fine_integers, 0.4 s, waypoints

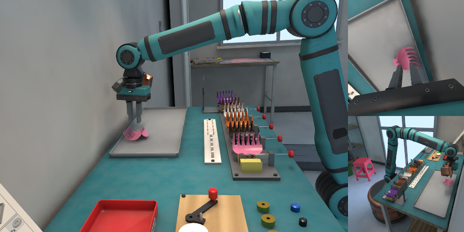R 682 -348 79, 4 -5 -100, 83 -55 6, 20. Camera 826 580 365, -29 -91 -29, -95 32 -5
68184,-34758,7900,27150,14547,149,1950

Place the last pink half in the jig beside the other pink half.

70472,-36142,6758,26094,15633,449,1950
